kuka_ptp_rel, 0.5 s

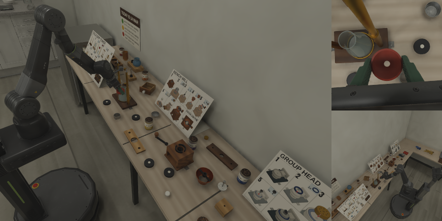R joints -8 41 103 -32 14 45, 606 -11 170, 43 -7 -90, -14 -99 1, 55. Torso joints 530. Base. Camera 3 -1037 982, 55 54 -64, 73 -68 7

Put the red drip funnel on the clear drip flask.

PTP_REL {A1 -8.26, A2 2.49, A3 -3.21, A4 -3.59, A5 1.81, A6 6.87}
GRIP(51.3)
